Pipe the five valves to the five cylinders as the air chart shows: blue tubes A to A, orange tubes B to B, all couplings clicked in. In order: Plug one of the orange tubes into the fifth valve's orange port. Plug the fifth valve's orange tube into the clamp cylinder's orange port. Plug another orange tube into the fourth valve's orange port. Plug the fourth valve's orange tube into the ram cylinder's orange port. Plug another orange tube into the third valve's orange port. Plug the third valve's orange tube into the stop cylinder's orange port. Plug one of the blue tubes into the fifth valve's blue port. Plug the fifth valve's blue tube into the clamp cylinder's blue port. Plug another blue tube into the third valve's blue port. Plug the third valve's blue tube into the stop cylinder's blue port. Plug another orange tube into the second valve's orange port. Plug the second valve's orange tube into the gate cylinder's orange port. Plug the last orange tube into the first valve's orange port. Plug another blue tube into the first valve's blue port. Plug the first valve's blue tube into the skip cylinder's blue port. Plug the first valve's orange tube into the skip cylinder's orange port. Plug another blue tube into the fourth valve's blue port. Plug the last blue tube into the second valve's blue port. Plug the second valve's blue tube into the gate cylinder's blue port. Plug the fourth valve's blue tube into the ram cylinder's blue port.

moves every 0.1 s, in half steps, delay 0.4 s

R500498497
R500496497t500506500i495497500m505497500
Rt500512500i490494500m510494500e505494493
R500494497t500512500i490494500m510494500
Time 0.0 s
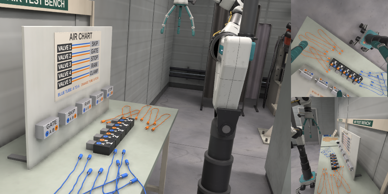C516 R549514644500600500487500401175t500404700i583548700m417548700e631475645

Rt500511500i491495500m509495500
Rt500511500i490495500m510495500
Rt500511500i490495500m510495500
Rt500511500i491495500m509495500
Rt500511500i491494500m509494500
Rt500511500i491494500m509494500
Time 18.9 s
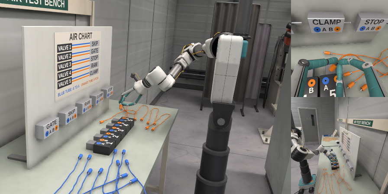C516 R477619641434566535564526572002t500489699i501501700m493504698e578543682

R523508496536464517500t500508498i490493495m508496498
R520516499534464515500t500509497i488492494m509495497
R514520498530468514500t500507498i491494496m506496498
R512522498526472512500
R509522498518480509500
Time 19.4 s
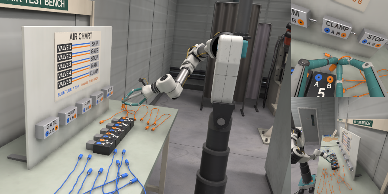C516 R481618640419550531542512590002t500489699i501501700m492504698e587544683

R506520498m506497498
hold
R502504496
hold
hold
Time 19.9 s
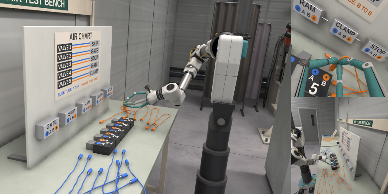C516 R483621640410538522523498597002t500489699i501502700m493504698e592545684

hold
hold
hold
hold
R502512499503500500500
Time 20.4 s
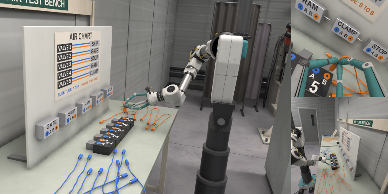C516 R483622640410537521522497598002t500489699i501502700m493505698e592546684

R500526500504500502500
R500536500507500502500
R502536499508500503500
R503528497507500502500
R503522497
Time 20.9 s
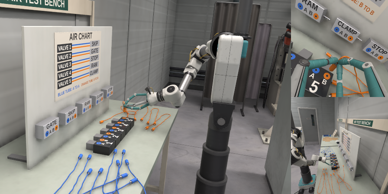C516 R483623640410537522522497597002t500489699i501502700m493505698e592546683

R502516496e490504498
R500514497
R500510497
hold
Rt500508498i489493495m508495497
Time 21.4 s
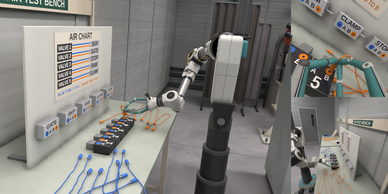C516 R483630640409535523522493597002t500489699i501502700m493505698e588550682

Rt500509497i488492494m509494496
Rt500510496i487491493m510494495
Rt500511496i485490492m512493495
R502500499500500497500t500513496i484489492m513492495
R502498499497500484500t500514495i482489491m514491494
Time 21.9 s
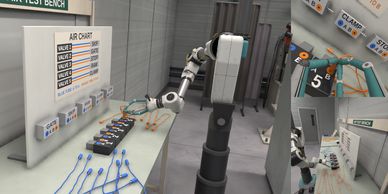C516 R483631640409535523522493597001t500489699i501502700m493505698e587551682

R499498498494500471500t500515495i481488490m515491493
R502504496492500472500t500516494i480487489m517490492
R503512495t500511496i485490493m509493496
R506518495t500506498i491493496m502497499
R507522496
hold
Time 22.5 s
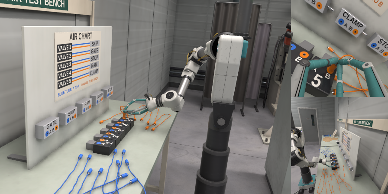C516 R483631640411540523522493597000t500490699i500502699m495504697e588549682

hold
hold
hold
hold
R503502497
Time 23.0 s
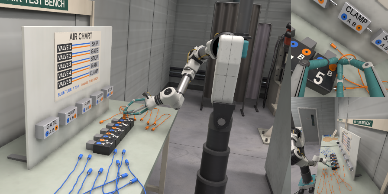C516 R483633640414546522521494597000t500489699i502502700m495505697e588548683

R502494499
R502490499
R502488499
R502488499
hold
hold
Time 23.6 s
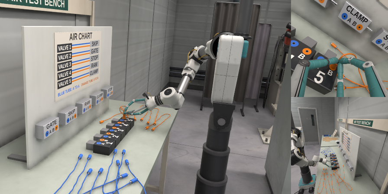C516 R483633640414547522521494597001t500490699i504502700m496504697e588548683

Rt500507498i489493494m506497498
Rt500508498i487493494m507496498
Rt500509497i486492493m509495497
Rt500509497
Rt500505498i492495495m505498498
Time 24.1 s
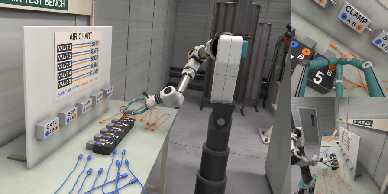C516 R483633640415548522521494598000t500490699i502501700m494503697e589547683

Rt500497500i505503498m496503501
Rt500491501i514508499m490506502
Rt500490501i516508500m490506502
Ri514507501
Rt500498500i505502500
Ri501500500
Ri499499500
hold
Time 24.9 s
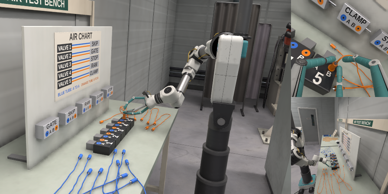C516 R483632640415547522521494597023t500481700i515509699m485509699e589547683

Ri499500500
R505492496
R509486495
R513480494
R513478494500502500500
R512476495494508500500
R507476496487514500500
R502474496479524503500
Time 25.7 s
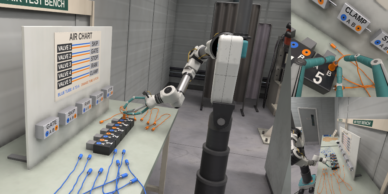C516 R484631640415548522521494598026t500480700i517510699m483509700e589546683

R497474497473530502500
R493474495467536502500
R490474498466538500500
R486476499464540501500
R484478500464540501500e475496498
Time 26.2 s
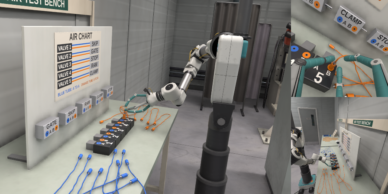C516 R485628640416549524527499596026t500480700i517510699m483509700e591545684

R482480500464540501500
R480482501466538500500
R480482501466538500500
R479482503466538500500
R479484503464538501500
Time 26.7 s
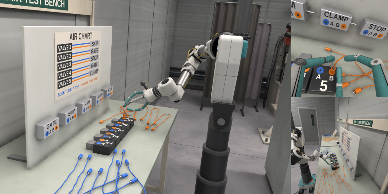C516 R484624641423555532550520584026t500480700i517510699m483509700e587546683

R477484504466538503500
R477486504466540503500
R477488504466540500500
R476490502466538500500
R477490504466538500500
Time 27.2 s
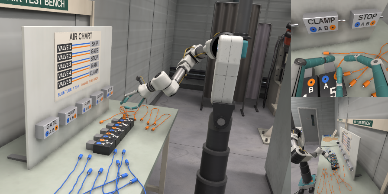C516 R480621642432563537569538562026t500480700i517510699m483509700e581546682

R477490504464538501500
R477490504464538501500
R475490505464538501500
R475492505464538501500
R477494507464540501500
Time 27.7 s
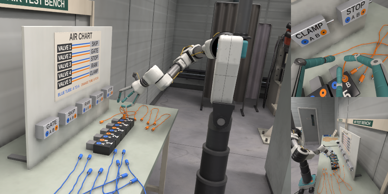C516 R476620643441572538581550531026t500480700i517510699m483509700e576546681

R477494507464540501500
R477496507466538500500
R477496507466538500500
R477496507464538501500
R478496505464538501500
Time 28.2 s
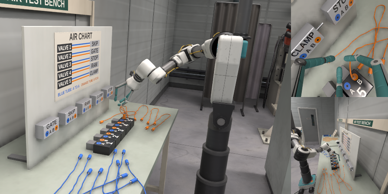C516 R471620644450580533584554497026t500480700i517510699m483509700e573545680

R477498507464538501500
R478498505464538501500
R477500507464538501500
R480502507464538501500e497494500
R480504507464538501500
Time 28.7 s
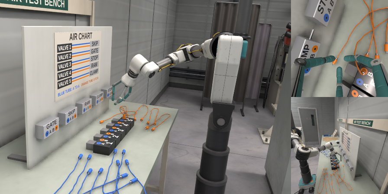C516 R467620645458587526578549462026t500480700i517510699m483509700e571544679

R480504507466538500500
R480504507464538501500
R480506504464538501500
R481510506464538501500
R483510504464540501500
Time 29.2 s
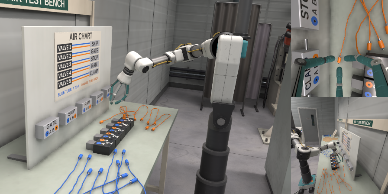C516 R463621646462592514564537433026t500480700i517510699m483509700e570544679

R484512506466538500500
R485512505467536502500
R491508502477526501500
R496504498486516502500
hold
